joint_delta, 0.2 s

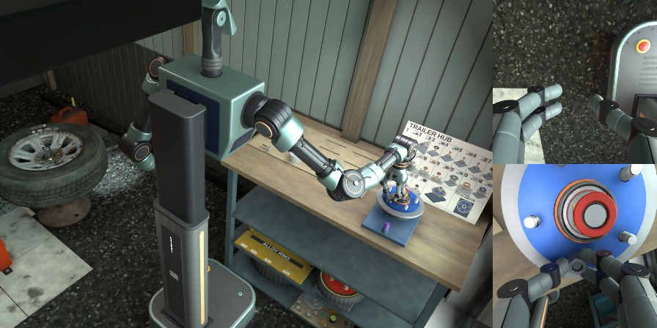R joints 18 50 78 43 -101 100, 463 -573 981, -3 -7 -100, -35 -93 8, 9, tips 0 -14 145, 12 13 146, -12 13 147. L joints -32 8 72 0 -41 89, 105 330 594, -2 12 -99, -8 -99 -12, 30, tips 0 24 145, 12 -23 147, -12 -23 147. Torso joints 821. Base. Camera -843 -799 2028, 64 46 -62, 61 -79 6

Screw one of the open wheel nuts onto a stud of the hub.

R527488467489479770491t500509497i500494498m500492496 L500500500500500500501t500500500i500500500m500500500 B500500500
